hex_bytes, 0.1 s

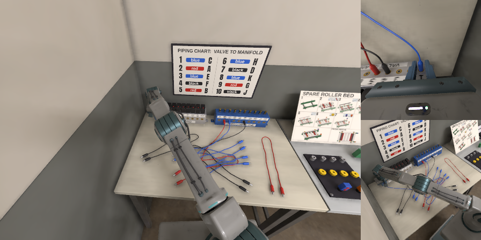R -145 655 754, 2 98 22, -100 0 8, 21. Base. Camera 706, 0 66 75, 100 0 0

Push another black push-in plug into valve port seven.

8318067407FA8037E4CEE800800800
